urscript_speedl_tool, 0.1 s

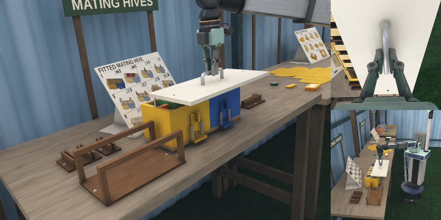R 138 173 899, 1 100 0, 67 0 -74, 11. Camera 408, -3 31 95, 100 10 0

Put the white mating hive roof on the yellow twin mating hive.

speedl(in_tool([-0.004, -0.169, -0.006, 0.00, 0.00, 0.00]), a=5)
rq_move(253)
